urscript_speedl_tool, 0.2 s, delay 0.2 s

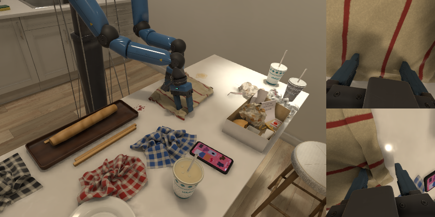R 157 612 777, 28 92 -26, 67 -39 -63, 61. L 112 626 988, 0 100 -1, -68 0 -74, 90. Base. Camera 1560, 6 63 78, 100 -9 0

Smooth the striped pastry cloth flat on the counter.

speedl(in_tool([0.000, 0.050, 0.018, -0.02, 0.00, 0.00]), a=5) # right
rq_move(91) # right
speedl(in_tool([0.000, 0.000, 0.000, 0.00, 0.00, 0.00]), a=5) # left
rq_move(10) # left
set_base([0.000, 0.000, 0.00])
